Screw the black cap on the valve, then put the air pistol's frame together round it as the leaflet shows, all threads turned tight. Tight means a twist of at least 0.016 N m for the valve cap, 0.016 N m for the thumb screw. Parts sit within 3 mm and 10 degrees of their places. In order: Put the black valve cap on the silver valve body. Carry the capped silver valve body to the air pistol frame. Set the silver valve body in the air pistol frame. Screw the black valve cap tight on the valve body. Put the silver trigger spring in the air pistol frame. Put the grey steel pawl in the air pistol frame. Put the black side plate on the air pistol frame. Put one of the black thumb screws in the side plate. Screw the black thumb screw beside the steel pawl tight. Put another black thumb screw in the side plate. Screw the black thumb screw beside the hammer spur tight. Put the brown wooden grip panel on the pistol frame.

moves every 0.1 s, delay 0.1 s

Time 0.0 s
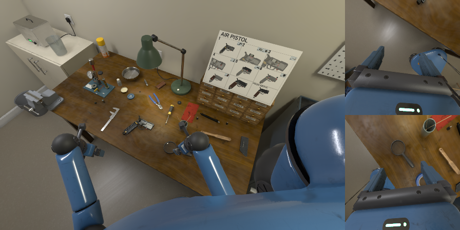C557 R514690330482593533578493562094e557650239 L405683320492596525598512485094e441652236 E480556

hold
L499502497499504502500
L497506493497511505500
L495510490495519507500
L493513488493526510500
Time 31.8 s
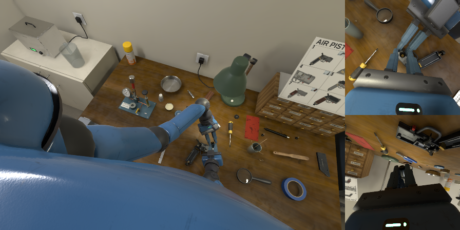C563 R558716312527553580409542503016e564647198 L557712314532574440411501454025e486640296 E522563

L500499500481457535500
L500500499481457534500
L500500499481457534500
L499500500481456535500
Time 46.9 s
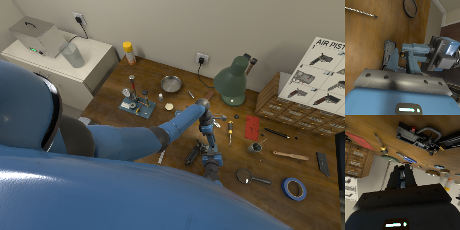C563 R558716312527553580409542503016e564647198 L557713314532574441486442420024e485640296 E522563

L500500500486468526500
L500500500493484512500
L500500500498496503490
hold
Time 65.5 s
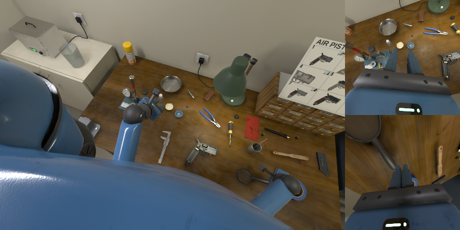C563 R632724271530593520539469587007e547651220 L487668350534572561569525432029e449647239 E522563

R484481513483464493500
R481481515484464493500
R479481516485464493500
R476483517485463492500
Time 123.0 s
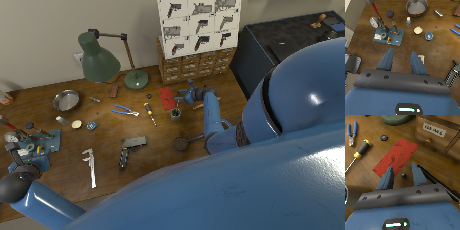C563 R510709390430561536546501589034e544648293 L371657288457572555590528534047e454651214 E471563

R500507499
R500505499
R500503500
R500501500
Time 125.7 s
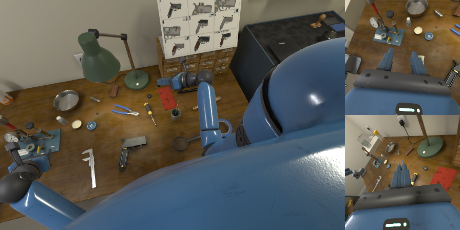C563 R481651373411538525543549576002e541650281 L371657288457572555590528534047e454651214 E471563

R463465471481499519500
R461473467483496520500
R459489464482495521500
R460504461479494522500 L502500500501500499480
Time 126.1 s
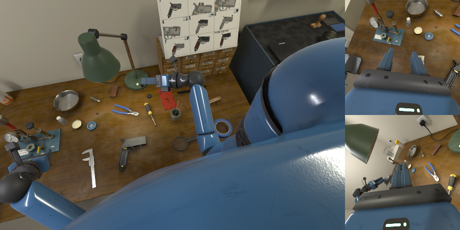C563 R463637360402517515522578559002e540651276 L371657288457572555590528534047e454651214 E471563

R464520462475493520500 L510501504502501497500
R469532465471493517500 L519503509504501494500
R473540468468493514500 L530505514508502488500
R475544470467492511500 L539507517511504482500
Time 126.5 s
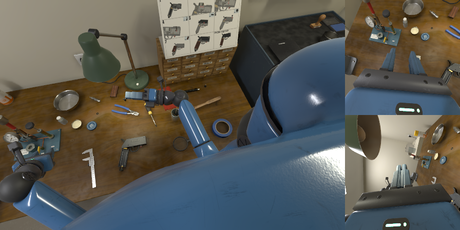C563 R448647343400491503492597523002e542651270 L377658291463572559592519534027e457650212 E471563

R476543473469492509500 L546509520513506475500
R478540476474493507500 L550510522514507469500
R481535479482494505500 L550510523513508466500
R484528482489496503500 L550509523512509465500
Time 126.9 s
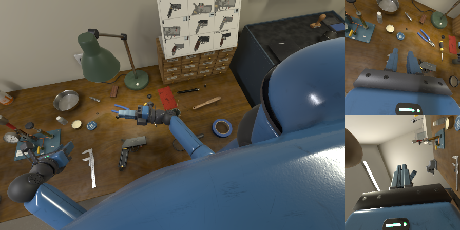C563 R437665332403477499478595478002e539651274 L398662299497567574593475526027e458650210 E471563

R488522487494497502500 L550509524509509465500
R492516492496498501500 L550510525507510466500
R496508496 L544511526505509472500
R499502499 L537511526503508478500
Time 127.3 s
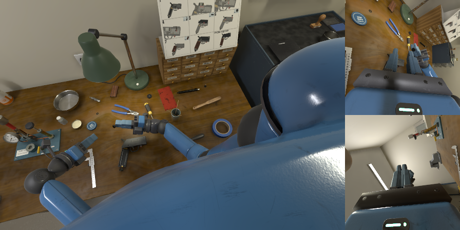C563 R432674327403474497476592468002e536651277 L420667310538549579571430509027e455650211 E471563

L529511525501505486500
L520511522500502494500
L513509518500501498500
L508506513
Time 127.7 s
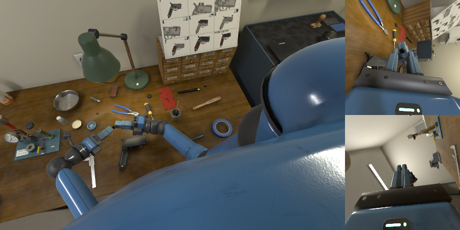C563 R432674327403474497476592469002e536651276 L431672320551540576558419504027e451651214 E471563

L504503506
hold
hold
L499499500501500500485
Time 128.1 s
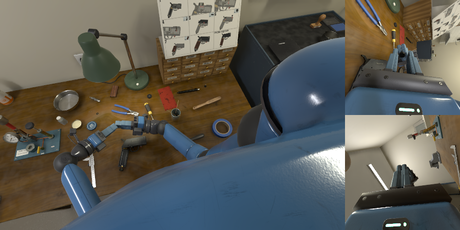C563 R432674327403474497476592469002e536651277 L433673323551540576558419504027e451651214 E471563

hold
L500500501500500500500
hold
hold
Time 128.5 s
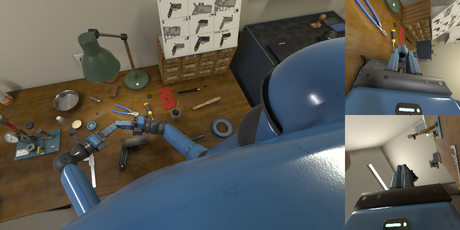C563 R432674327403474497476592469002e536651277 L433673323551539577558418503017e451651214 E471563

L500499499500500500495
R500500499
L500499500500500500495
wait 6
R500500500500500500517
hold
hold
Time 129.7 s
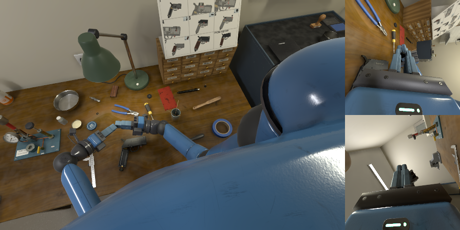C563 R432674327403474497476592468002e536651276 L432673323551540576558419504015e451651214 E471563

L500499500
hold
hold
hold
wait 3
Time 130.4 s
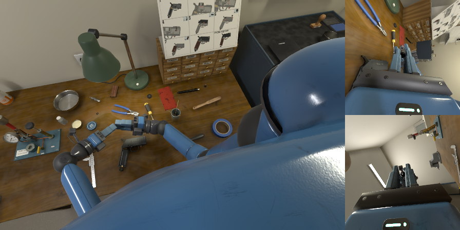C563 R432674327403474497476592468019e536651277 L432673323551539577558419503015e451651214 E471563

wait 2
L499499498
L497497495
R503501500 L495496493
R508502500 L495495491
R513504500 L494494489
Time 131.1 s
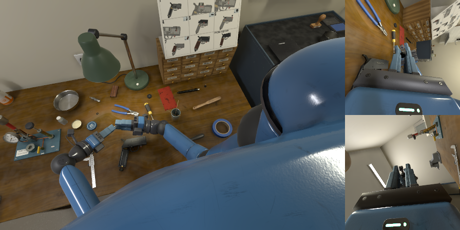C563 R433675327403474497476592468019e537651276 L431672321551539577558419503015e452651213 E471563

R518504500 L492494488
R516497500501500500500 L493495490
R510485499503499499500
R507472498509499498500
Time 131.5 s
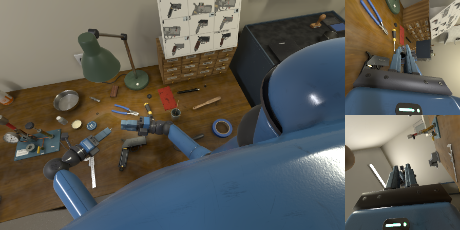C563 R440674327403475497477592470019e540651272 L428669316551539577558419503015e452651213 E471563

R507461496516499496500
R508453494525500495500
R508449493533500494500
R508448493537499494500
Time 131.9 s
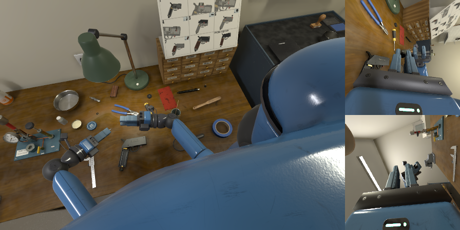C563 R443656325402484490484599499019e545651265 L428669316551539577558419503015e452651213 E471563

R508451494538498493500
R509457495537497491500 L505503501498501503500
R510462498536497488500 L513509503496503509500
R513469503535498485500 L521514504493506517500
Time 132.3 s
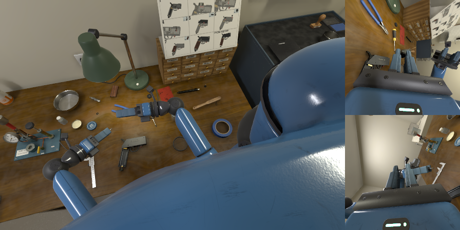C563 R447636322402506483496585553019e545651266 L430670317550543575561421504015e453651212 E471563

R518479508533499482500 L527516505489509524500
R525494515529503478500 L528517506487513529500
R532510523523508474500 L526517506487517531500
R537522528516514474500 L526518505484520531500
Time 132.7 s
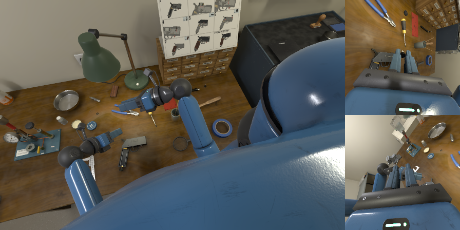C563 R457630327409542497519549585019e541651272 L441678319539571558587451502015e449651214 E471563

R539530528510518478500 L527518505481521529500
R540535526510516481500 L527520506478520526500
R541537525515511482500 L528523506476518523500
R541538523518507483500 L526524505478516518500
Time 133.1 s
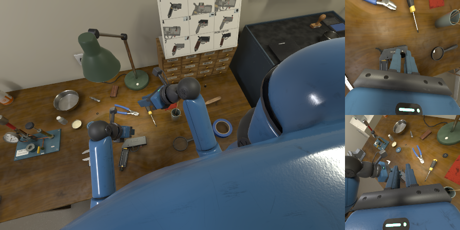C563 R472641338427565523548525584019e544651267 L452686321519594528598485484015e447651227 E471563

R541538521518506483500 L520526504483514513500
R539536518515506485500 L512525502490510508500
R536533514512506487500 L505521500496504503500
R530531511510505490500 L501514500
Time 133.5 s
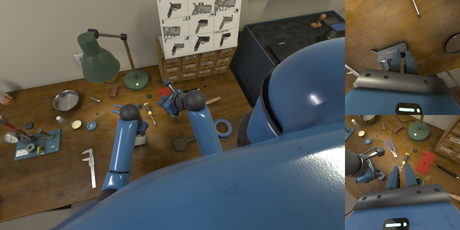C563 R492658348450572549559488579019e550649250 L461698323500600500594500465015e450647244 E471563

R523527508507503493500 L499506500
R515519505504502495500
R507509502
hold
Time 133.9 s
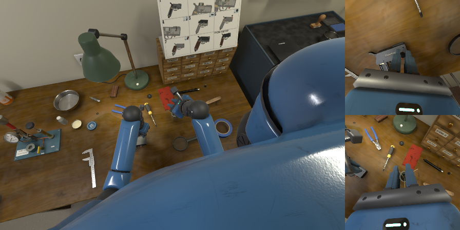C563 R501667351459571557561475575019e551647246 L461701323500600500594500465015e451647244 E471563

R500501500
hold
L501502500
L501507500
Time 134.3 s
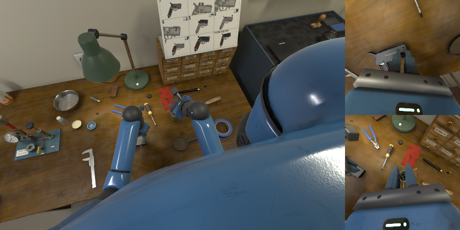C563 R501668351460572557561474575019e551647245 L461701323500600500594500465015e450647244 E471563

L501510500
L501511499
L501510500
L501507500
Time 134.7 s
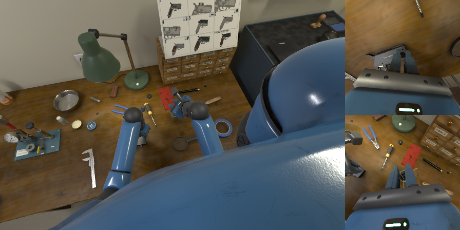C563 R501668351460572557561474575019e551647245 L461705323500600500594500465015e450647244 E471563

L500504500
L500503500
L500503500
L500503500
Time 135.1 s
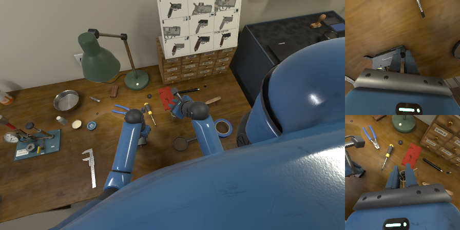C563 R501668351460572557561474575019e551647245 L461707323500600500594500465015e451647244 E471563

hold
hold
hold
L500502500
L500505500
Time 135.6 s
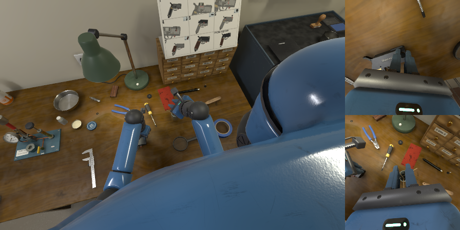C563 R501668351460572557561474575019e551647245 L461708323500600500594500465015e451647244 E471563

L500505500
L500504500
hold
L500502500
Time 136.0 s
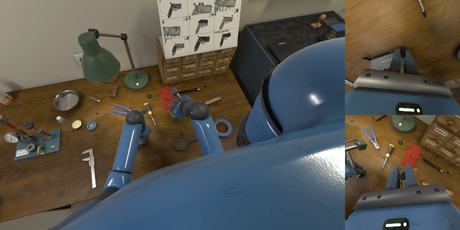C563 R501668351460572557561474575019e551647245 L461710323500600500594500465015e451647244 E471563

hold
hold
L500501500
L500500500500505500500
L500500500500525500500
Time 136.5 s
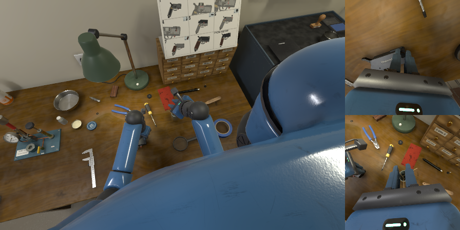C563 R501668351460572557561474575019e551647245 L461710323500600500593500464015e451647244 E471563

L500500500500547500500
L501500500500557500500
L501500499500558500500
L500500499500558500500
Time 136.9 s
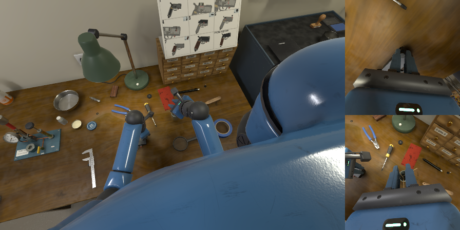C563 R501668351460572557561474575019e551647245 L461710323500600500558500418015e451647244 E471563

L500500499500559500500
L501500500500559500500
L501500500500559500500
L500500500500558500500
